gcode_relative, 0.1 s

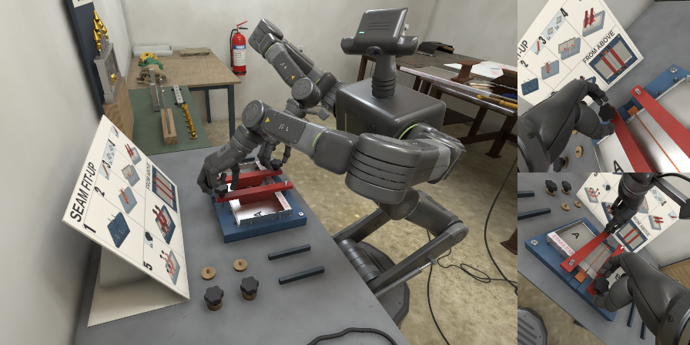R 377 -40 898, 0 0 -100, 98 21 0, 46, tips 15 17 124, 24 77 125, 7 78 125, -9 40 66, -22 39 60. L 567 38 899, 0 0 -100, -99 14 0, 46, tips 15 -16 124, 24 -77 126, 6 -77 126, -10 -40 66, -21 -40 59. Base. Camera 677 658 1353, -28 -79 -55, -95 32 2

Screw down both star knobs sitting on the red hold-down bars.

T1 G91 G1 X0.2 Y-1.0 Z-0.2 A0.0 B0.0 C9.9 S46.1
T2 G91 G1 X0.1 Y-0.6 Z-0.2 A0.0 B0.0 C9.9 S46.2
